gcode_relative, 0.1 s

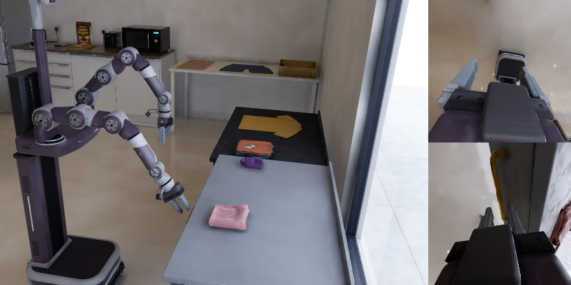R 689 -191 765, 57 0 -82, 82 0 57, 32. L 474 224 939, 0 0 -100, 0 -100 0, 94. Base. Camera 1071 -1727 1723, -15 92 -37, 98 18 4

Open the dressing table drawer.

T1 G91 G1 X2.3 Y0.1 Z-3.2 A-0.1 B0.1 C-0.1 S26.1
